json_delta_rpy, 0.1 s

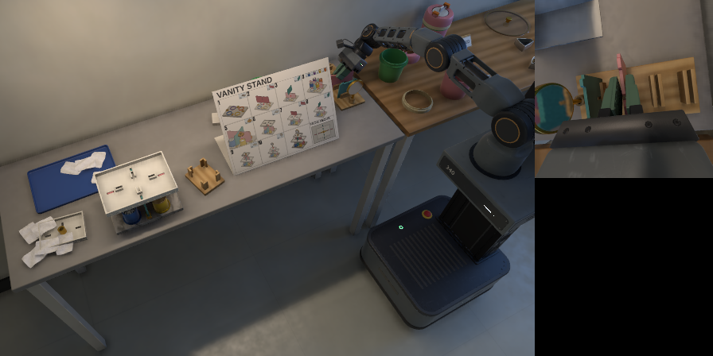R 221 -627 79, 68 -2 -74, -3 -100 0, 10. Base. Camera 1103 412 1219, -28 -51 -81, -89 46 1

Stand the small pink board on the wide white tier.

{"arm": {"grip": 0.00}}
